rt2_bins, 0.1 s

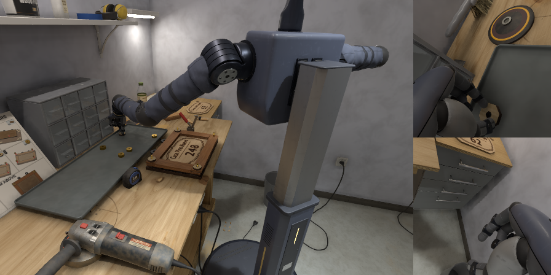R 453 -430 163, 0 0 -100, 98 19 0, 18, tips 15 24 125, 15 69 126, 6 44 74, -9 40 66, -21 39 60. L 656 483 46, 0 0 -100, -98 -17 0, 7, tips 14 -31 125, 15 -62 126, 7 -44 71, -10 -40 63, -21 -39 57. Base. Camera -552 576 586, 80 -40 -45, -43 -90 4

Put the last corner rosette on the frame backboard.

0 128 128 128 128 128 128 208 128 128 128 128 128 128 128 128 128 128 128 128 128 128 128 128 128 131 128 128 128 255 128 128 128 128 128 128 128 128 127 128 128 128 128 128 127 128 128 128
